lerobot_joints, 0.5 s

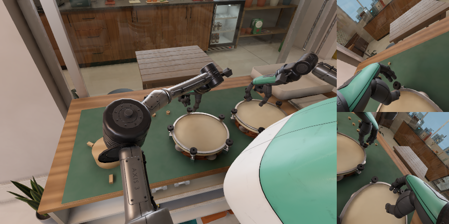R joints 117 66 -82 99 90 -68 8, 629 -269 122, -1 -1 -100, 90 43 -1, 36, tips 15 21 124, 24 73 126, 7 72 125, -10 40 66, -22 39 60. L joints 129 10 -103 74 74 -82 86, 684 -5 99, 0 0 -100, -93 -36 0, 32, tips 15 -24 124, 24 -70 125, 6 -71 126, -10 -40 66, -21 -39 59. Torso joints 113. Base. Camera 112 214 569, 75 -16 -64, -22 -98 -1
{"right_j1.pos": 116.6, "right_j2.pos": 66.4, "right_j3.pos": -81.5, "right_j4.pos": 99.0, "right_j5.pos": 90.3, "right_j6.pos": -68.3, "right_j7.pos": 8.2, "right_grip.pos": 38, "right_thumb_x.pos": 15.1, "right_thumb_y.pos": 21.3, "right_thumb_z.pos": 124.2, "right_index_x.pos": 23.7, "right_index_y.pos": 72.6, "right_index_z.pos": 125.8, "right_middle_x.pos": 6.6, "right_middle_y.pos": 72.3, "right_middle_z.pos": 125.4, "right_ring_x.pos": -10.0, "right_ring_y.pos": 40.1, "right_ring_z.pos": 66.0, "right_little_x.pos": -21.7, "right_little_y.pos": 39.1, "right_little_z.pos": 59.7, "left_j1.pos": 128.9, "left_j2.pos": 10.5, "left_j3.pos": -103.1, "left_j4.pos": 74.3, "left_j5.pos": 74.2, "left_j6.pos": -82.3, "left_j7.pos": 85.8, "left_grip.pos": 33, "left_thumb_x.pos": 15.3, "left_thumb_y.pos": -23.7, "left_thumb_z.pos": 124.4, "left_index_x.pos": 23.9, "left_index_y.pos": -70.1, "left_index_z.pos": 125.4, "left_middle_x.pos": 6.1, "left_middle_y.pos": -70.5, "left_middle_z.pos": 125.8, "left_ring_x.pos": -10.1, "left_ring_y.pos": -40.5, "left_ring_z.pos": 65.6, "left_little_x.pos": -21.4, "left_little_y.pos": -39.1, "left_little_z.pos": 59.2, "t1.pos": 112.8, "forward.pos": 0.0, "left.pos": 0.0, "turn_left.pos": 0.0}

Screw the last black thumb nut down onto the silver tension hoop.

{"right_j1.pos": 116.5, "right_j2.pos": 66.4, "right_j3.pos": -81.6, "right_j4.pos": 99.0, "right_j5.pos": 90.3, "right_j6.pos": -68.2, "right_j7.pos": 8.1, "right_grip.pos": 38, "right_thumb_x.pos": 15.3, "right_thumb_y.pos": 20.8, "right_thumb_z.pos": 124.9, "right_index_x.pos": 23.7, "right_index_y.pos": 72.6, "right_index_z.pos": 125.8, "right_middle_x.pos": 6.6, "right_middle_y.pos": 72.3, "right_middle_z.pos": 125.3, "right_ring_x.pos": -10.1, "right_ring_y.pos": 40.3, "right_ring_z.pos": 65.3, "right_little_x.pos": -21.5, "right_little_y.pos": 39.2, "right_little_z.pos": 59.8, "left_j1.pos": 128.6, "left_j2.pos": 4.0, "left_j3.pos": -104.0, "left_j4.pos": 66.5, "left_j5.pos": 75.9, "left_j6.pos": -90.7, "left_j7.pos": 95.7, "left_grip.pos": 33, "left_thumb_x.pos": 15.6, "left_thumb_y.pos": -23.9, "left_thumb_z.pos": 124.4, "left_index_x.pos": 23.9, "left_index_y.pos": -70.1, "left_index_z.pos": 125.4, "left_middle_x.pos": 6.1, "left_middle_y.pos": -70.6, "left_middle_z.pos": 125.8, "left_ring_x.pos": -10.0, "left_ring_y.pos": -40.4, "left_ring_z.pos": 66.3, "left_little_x.pos": -21.2, "left_little_y.pos": -39.2, "left_little_z.pos": 59.3, "t1.pos": 113.5, "forward.pos": 0.0, "left.pos": -0.1, "turn_left.pos": 0.0}
